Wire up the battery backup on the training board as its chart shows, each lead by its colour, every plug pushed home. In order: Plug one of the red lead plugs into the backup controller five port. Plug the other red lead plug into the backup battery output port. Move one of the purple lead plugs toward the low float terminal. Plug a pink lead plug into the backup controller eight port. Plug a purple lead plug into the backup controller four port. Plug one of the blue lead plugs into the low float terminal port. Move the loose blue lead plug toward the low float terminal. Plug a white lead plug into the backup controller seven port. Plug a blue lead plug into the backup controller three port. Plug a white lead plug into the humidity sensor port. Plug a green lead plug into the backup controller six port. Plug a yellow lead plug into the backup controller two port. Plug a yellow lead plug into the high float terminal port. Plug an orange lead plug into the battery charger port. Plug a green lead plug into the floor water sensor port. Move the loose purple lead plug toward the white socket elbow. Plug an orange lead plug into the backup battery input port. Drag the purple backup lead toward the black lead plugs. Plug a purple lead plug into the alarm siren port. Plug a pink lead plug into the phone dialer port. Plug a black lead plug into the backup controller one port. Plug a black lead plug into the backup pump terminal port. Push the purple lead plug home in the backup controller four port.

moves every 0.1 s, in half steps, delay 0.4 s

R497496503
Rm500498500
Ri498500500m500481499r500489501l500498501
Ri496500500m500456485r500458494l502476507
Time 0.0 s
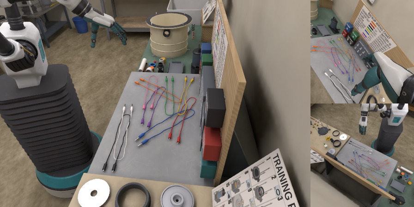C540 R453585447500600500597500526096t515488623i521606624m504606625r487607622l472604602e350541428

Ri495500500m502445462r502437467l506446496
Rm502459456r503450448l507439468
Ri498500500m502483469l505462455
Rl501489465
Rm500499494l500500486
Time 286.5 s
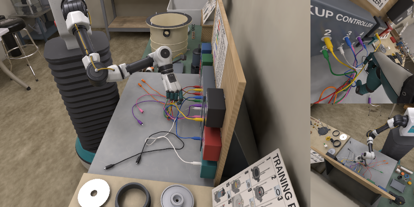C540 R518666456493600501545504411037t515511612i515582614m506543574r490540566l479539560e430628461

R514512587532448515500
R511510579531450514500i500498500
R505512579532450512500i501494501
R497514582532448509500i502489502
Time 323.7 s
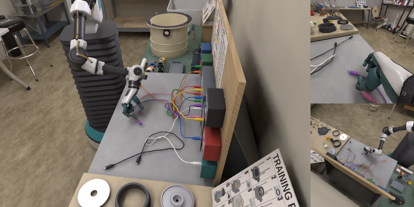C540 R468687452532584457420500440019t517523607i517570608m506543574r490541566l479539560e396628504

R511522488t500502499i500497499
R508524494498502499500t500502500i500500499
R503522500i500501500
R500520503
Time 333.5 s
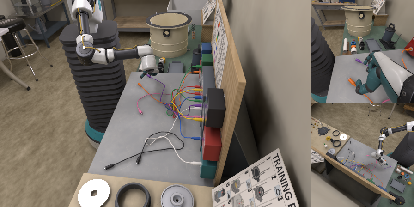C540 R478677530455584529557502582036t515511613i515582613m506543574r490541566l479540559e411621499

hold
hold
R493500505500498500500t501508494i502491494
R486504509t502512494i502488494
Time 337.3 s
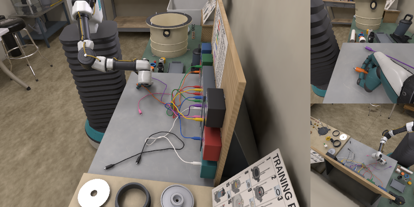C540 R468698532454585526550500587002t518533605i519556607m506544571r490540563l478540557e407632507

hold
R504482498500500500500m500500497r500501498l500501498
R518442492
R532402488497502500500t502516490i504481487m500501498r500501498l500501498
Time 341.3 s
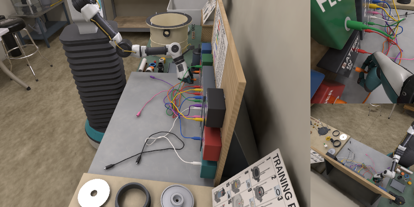C540 R551687524556582513486526404001t517534606i519556609m507545562r489544555l478542550e448643558

R496496502
hold
hold
hold
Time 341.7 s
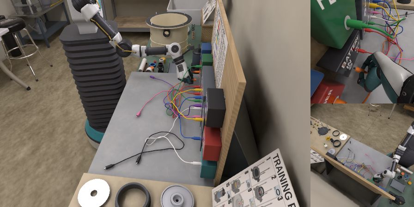C540 R551687524556582513486526404002t517534606i518556609m506546561r489544555l478542550e448643558

R501494498
R505494497500500506500
R508492494502500510500
R508494497
R507494498500498503500
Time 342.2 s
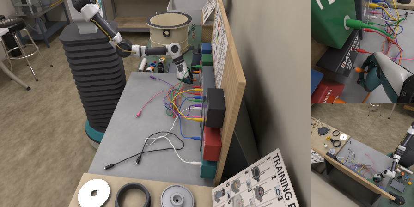C540 R551687524556582513486526404002t517534606i519556609m506545563r489544555l478542550e448643558

R504496501
R503494500
R504496501
R506496500
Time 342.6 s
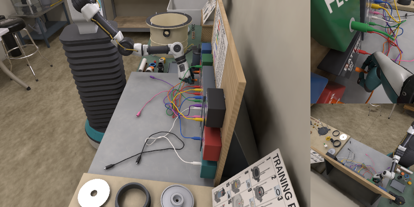C540 R552687523552584514485526405002t517534606i519556609m506545563r489544555l478542550e452640558

R504496501
Rt502509495i503487492r500500501
Rt502511494i503485491
R502496501t503513492i504484489
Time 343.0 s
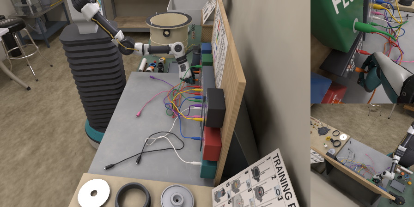C540 R553687523552584515486526404002t517534606i519556609m506545563r489544555l478542550e453639558

Rt503515491i504482488
R503494503t504518489i505480485
R503492505
R506492508
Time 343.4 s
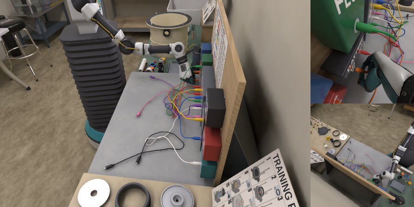C540 R554687523552584515485526404002t517534606i518556608m506545563r490543556l478542550e453638558

R512492505
R516492503
R520490502
R523490501
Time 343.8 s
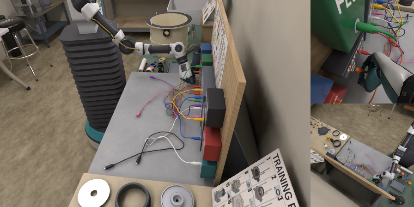C540 R554687523552584515485526404001t517534606i518556608m506545563r490543556l478542550e454638558

R526490501
R523492501
hold
R520492502
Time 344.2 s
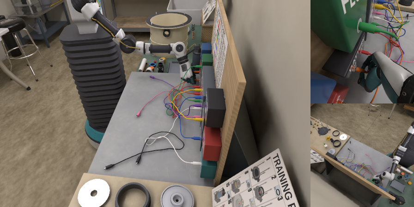C540 R555687523551585514485526405001t516535606i518557608m506545563r490543556l478542550e456637559

hold
hold
R507494501t502509495i502489494
R497494500500500500500t501500500i500499500
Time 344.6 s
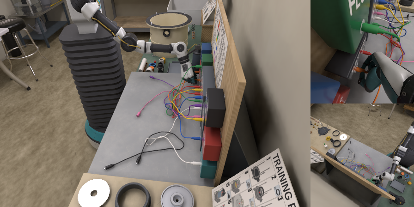C540 R556687523551585514485525405001t516535606i518557608m506545563r490543556l478542550e457635559

R494494500t500498500i500502500
R495494503t500495501i500504499
R492494503t500489500i499512499m500499503r500499502l500499501
R486488504t498479504i497524501m500499507r500498506l501498505
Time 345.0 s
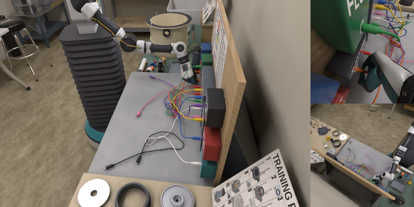C540 R556687522552584514485526405002t516534606i518557609m506545563r490543556l478542550e456636559

R475472507498500499500t498483506i497521505m500498507r500499504l500499504
R467450511t498489505i498512505m500499507r500497504l501499506
R456424520494498498500t500497502r500499504l501499504
R446404522490496496500m500501503r500499505l501499504
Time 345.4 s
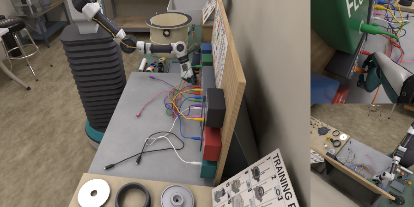C540 R555686523551585514485526405014t516526607i518566608m506544565r490543557l478541551e456637559

R434400506483488495500r500500502
R423408475477476496500t501500500r500500502
R414440438476464497500m500500501
R411470414477456499500
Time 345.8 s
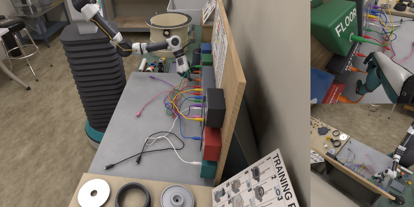C540 R548675525553584512486523404036t514511612i515583614m506543573r490540564l479539558e449642558

R413496411482456500500
R421506423486462501500
R428516434490468502500
R434520445496474502500
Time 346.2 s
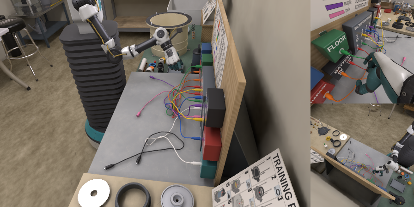C540 R532660517553584509504508400037t515512612i515583614m506544574r490540566l479539559e434649549

R440526450497478503500
R449530458499484502500
R455532460499488502500
R458538463499488502500
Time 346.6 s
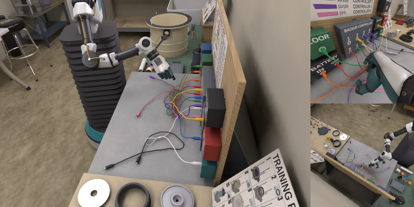C540 R517663501550586515530499405037t515512612i515583614m506544574r490540566l479539559e408640516

R458560466499488502500
R460578467502490501500
R475572480
R493552496502496501500
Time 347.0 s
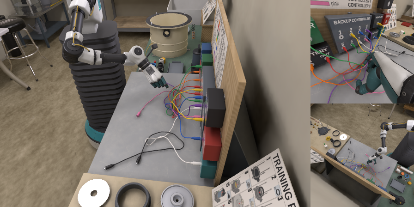C540 R506670492547586519540498408037t515511612i515583614m506544574r490540566l479539559e396613494

R502526507
R502508504
hold
hold
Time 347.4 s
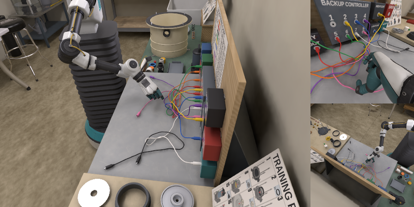C540 R500684487545586523545500411037t515512612i515583614m506544574r490540566l479539559e391614495

R506498505t501506495i501493494
R512500508t502512494i502488494
R513504509500498500500i502489495
R513508509t501510498
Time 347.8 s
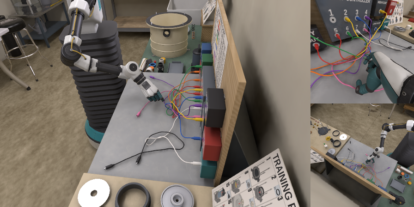C540 R500686487545587523546500411037t515512612i515583614m506544574r490540566l479539559e390621499

R513510509t501507500i501495500
R516510509498498499500i500495500
R516512509t499498499i500496499m500500499r500500499
R513516509t500498500i500498500m499500500r501500500
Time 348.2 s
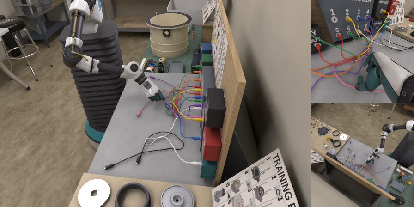C540 R502687488544586524547500412020t517522606i517571608m506544574r490540566l479539559e391624501

R513516509500498500500t500499500i500499500r501500500
R513518509t501507498i502492497m500500498r500500498l500500499
R509520505t500502500i500500501m501500500r499500500l500500501
R502524504t500505499i500496499m500500499r499500499l500500499
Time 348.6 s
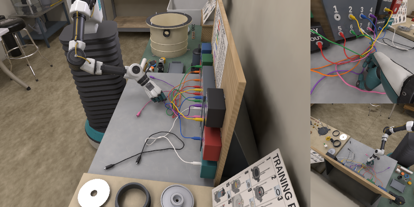C540 R505690490545586524548500412013t517526606i517566607m506544574r490540566l479539559e392631506

R500522503t500498501i499504502m500500501r500500501l500500501
R500518503m500500501
R500508503
R499502502
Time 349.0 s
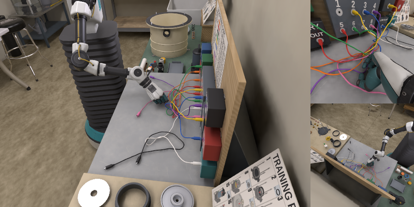C540 R507695491544586524548500413008t518530606i518563607m506544573r490540565l479539559e395636511

hold
Ri499501500
Rt499503501i500496501
hold
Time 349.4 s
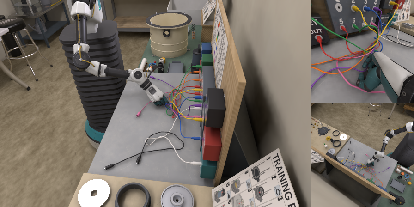C540 R507698491545586524549499413010t518529606i518565607m506544574r490540566l478539560e396639514

Rt500504500i501495500
Rt500503500i501495500
Rt499503500i500495500
Ri500495500
Rt499497500i500495500
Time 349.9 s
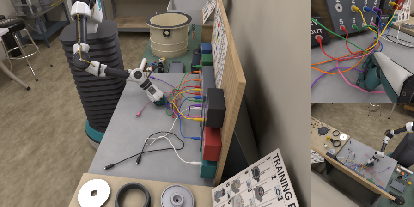C540 R507698491545586524549499413006t518531606i518562608m506544574r490540566l478539560e396639514

Ri500495500
Ri500496500
Ri501496500
Ri501496500
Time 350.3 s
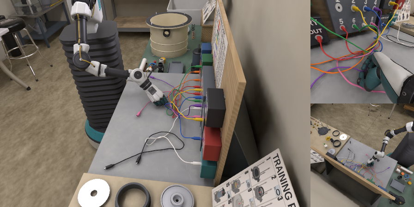C540 R507698491545586524549499413001t518534606i519556608m506544574r490540566l478539560e396639514

Ri501496499
Rt500503500i500497498l500500499
Rt501512496i502491493m500500497r500500498l501500497
Rt501519491i503485487r500500497
Rt501520489i504483486m500500497r500500497
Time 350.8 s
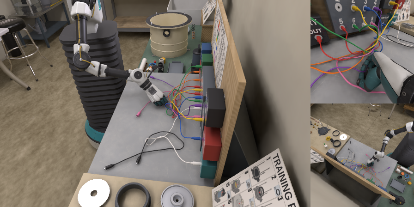C540 R507698491544586524549499413000t518532605i520550607m506543574r490540566l478539560e396639514

Ri504483486m500500497r500500497l501500497
Rt502519490m500500497r500500497
Ri504483486m500500497r500500497
Rt502519489m500500497r500500497l500500498
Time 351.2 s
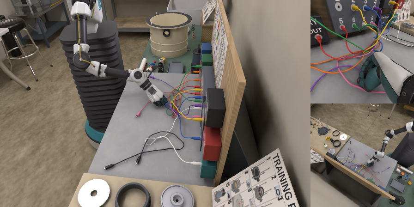C540 R507698491544586524549500413000t519536605i520548606m507544572r490540564l479539557e396639514

Ri504482486m500500497l500500498
R498500499m500500497r500501497l500501498
R494498492499502502500m500500497
R487498481499504502500l500501499
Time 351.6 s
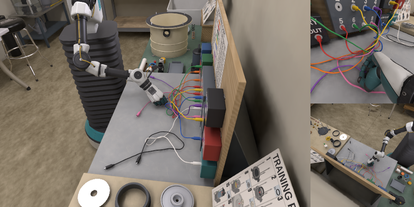C540 R507698491544586524548500413000t518537605i520548606m507544568r490540560l479539555e396639514

R483498471500506500500t502520488m500501498r499501499l500501499
R478498465500506500500
R475498462500508500500r500501499l500501499
R473498461500508500500r500502499
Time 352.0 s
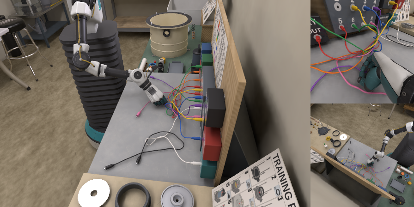C540 R507698490544587524548499412000t518537605i520548607m507544564r491541557l479540552e396639514

R475498459500508500500
R475498459500508500500
R476498463500508500500
R478498465500506500500
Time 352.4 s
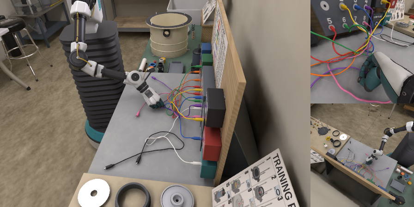C540 R502698483545586522544500410000t518537605i520548607m507545563r490542556l478541551e393635510

R481498470500506500500
R484498476
R491498486
R495498496499502502500i504482485
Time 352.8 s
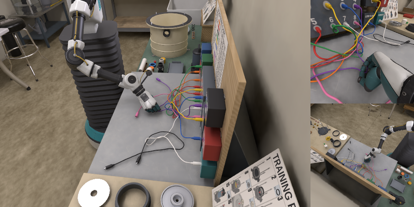C540 R497698474547586520539500408000t518537605i520548607m507545563r490543556l478542551e391630505

hold
R500498503
hold
hold
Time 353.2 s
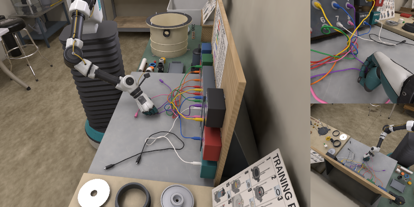C540 R495698470547586519537500407000t518537605i520548607m507545563r490543556l478542551e390626503

hold
hold
hold
hold
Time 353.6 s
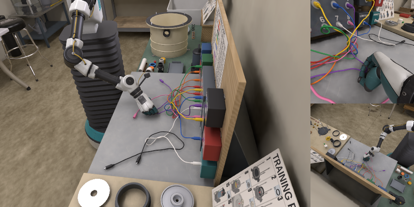C540 R495698470547587518536500407000t518537605i520548607m507545563r490543556l478542551e390626503

R495498493500502500500
R489498482500506500500
R483498474500508500500
R481498470500510500500
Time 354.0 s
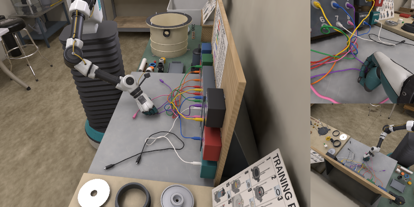C540 R495698470547587518536500407000t518537605i520548607m507545563r490543556l478542551e390626503

R478498465500512500500
R476498460500514500500
R476498460500514500500
R473498458500514500500
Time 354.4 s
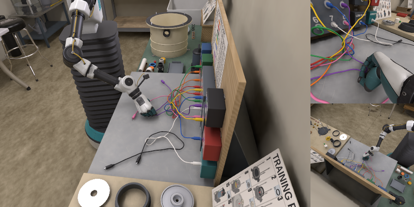C540 R492698466547587516532500405000t518537605i520548607m507545563r490543556l478542551e390625502

R470498458498512499500
R469498457498514499500
R469498459500514500500
R468498461499512502500
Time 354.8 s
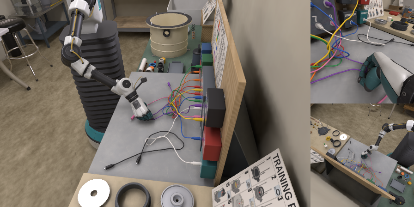C540 R488698457549587512523501403000t518537605i520548607m507545563r490543556l478542551e390622500

R468498464499512502500
R468498464500512500500
R471498466500512500500
R474498469500510500500
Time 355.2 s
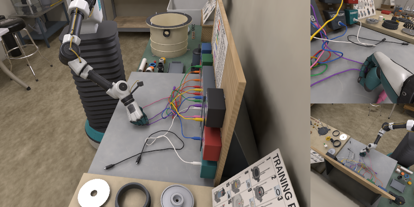C540 R482698448550586508514500401000t518537605i520548607m507545563r490543556l478542551e389619498

R477498475500508500500
R480498480500508500500
R486498488
R493498496
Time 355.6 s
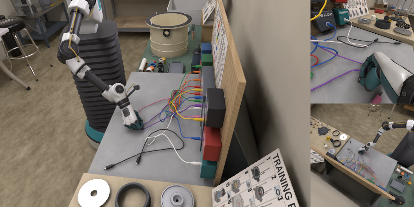C540 R476698441550586503507500400000t518537605i520548607m507545563r490543556l478542551e389616496

hold
hold
Rt502517490i504485487m500500501r500500501l500500501
R496496502t501507496i501499495m500499505r500498503l501499503
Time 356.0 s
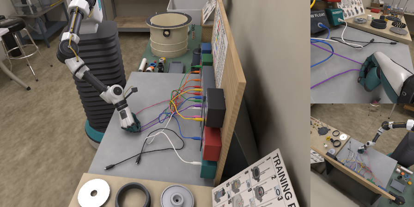C540 R474698437550586502503500400000t518537605i520548607m507545563r490543556l478542551e389615496

R496490502t499494499i498515500m500499509r500499505l501498507
R499482502t499488502i497521501m500500506r500499505l500498505
R505470504500498500500t498485504i496520501m499500506
R509460508500496500500t499490502i496515500r500500502l500500502
R515456516499492502500t500497500r500500502
R523458525499488502500m500500501r500500502
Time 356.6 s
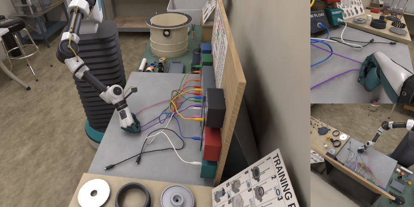C540 R473698437550586502502500400000t518537604i520553606m507544568r490541559l479540554e388614496

R531468535500482500500i499500500r500500502l500500501
R537478540500478500500i500495501
R539488540500476500500i501494501r500499501
R539494540500478500500r500499501
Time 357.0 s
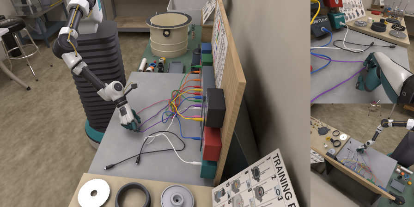C540 R475692438550587502505500400021t517523607i516574607m506544574r490541563l478540558e390604491

R532500533500482500500
R523502525500486500500r500500501
R511500515500492500500
hold
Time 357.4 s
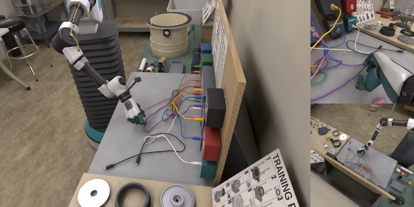C540 R482688445549587509519499402019t517524607i517572608m506544574r490541565l478540559e394598489

R500496503
hold
hold
R502500515500496500500i500499500
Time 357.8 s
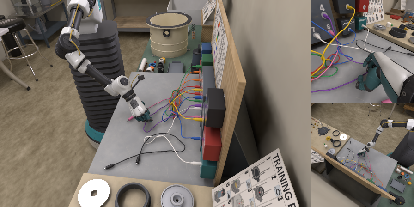C540 R487689450548587514529500404017t517524607i517570608m506544574r490540566l478540559e392606491

R507506528500492500500t500503499i500497499m500500499r500500499l501500500
R512510535500490500500t500500499i500499500m500500501r500499500
R512510535500490500500t500501500m500500501
R514514536500490500500m500500501l500499501
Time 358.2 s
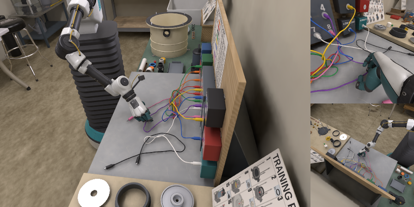C540 R487689450548587514529500404017t517524607i517570608m506544574r490540566l478540559e392607492

R512516535500490500500
R507520522r500501500
R501522508
R499520502
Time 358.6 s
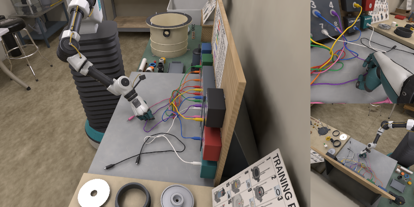C540 R490692457547587518536500407016t517525606i517568608m506544574r490540566l479540559e391614495

R500516503
R500508503
hold
hold
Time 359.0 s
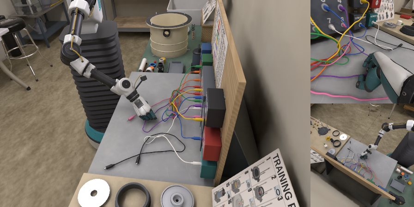C540 R491696460546587520539500408015t517526606i517568608m506544574r490540566l479539560e391620498

Rt499499501
hold
Rt500504501i500496501
hold
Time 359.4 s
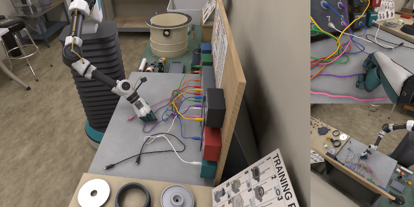C540 R491698460546587519539500408015t518526606i517569607m506544574r490540566l479539560e391622500

Ri500495500
Rt499503500i500495500
hold
Rt499498500i500496500
